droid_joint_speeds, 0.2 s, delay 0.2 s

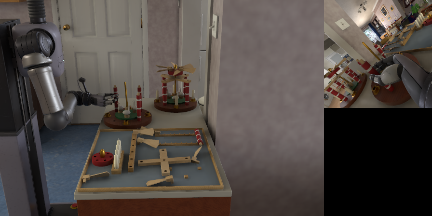R joints 14 15 89 108 -75 100 2, 334 86 102, 88 48 1, 48 -87 -8, 12, tips 13 26 104, 21 50 106, 4 52 105, -8 36 46. Torso joints 816. Base. Camera 503 -1403 598, 3 94 -35, 100 -4 -1

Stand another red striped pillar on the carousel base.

[0.00, 0.00, 0.00, 0.00, 0.00, 0.00, 0.00, 0.86, -0.013, -0.104, 0.040, 0.011, 0.064, 0.023, 0.001, 0.049, 0.023, 0.000, 0.000, 0.000, 0.000, 0.000, 0.000, 0.00]
